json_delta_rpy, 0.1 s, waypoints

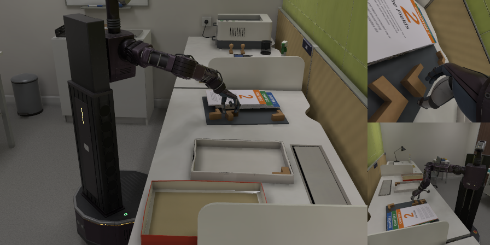R 388 -470 52, -12 -23 -97, 88 -48 0, 41, tips 13 12 105, 20 66 105, 6 66 105, -8 34 56, -18 33 50. Base. Camera -918 -1663 812, 58 69 -42, 76 -65 -1

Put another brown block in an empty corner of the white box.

{"arm": {"position": {"x": -0.3, "y": -0.9, "z": -16.5}, "rotation": {"roll": 0.0, "pitch": -0.1, "yaw": 0.0}, "grip": 0.41, "thumb": {"thumb_x": 0.0, "thumb_y": 3.9, "thumb_z": 0.0}, "index": {"index_x": 0.0, "index_y": -4.9, "index_z": 0.0}, "middle": {"middle_x": 0.0, "middle_y": -5.0, "middle_z": 0.0}, "ring": {"ring_x": 0.0, "ring_y": 0.0, "ring_z": -0.6}, "little": {"little_x": 0.3, "little_y": 0.0, "little_z": -0.2}}, "base": {"forward": 0.5, "left": 0.2, "turn_left": 0.0}}
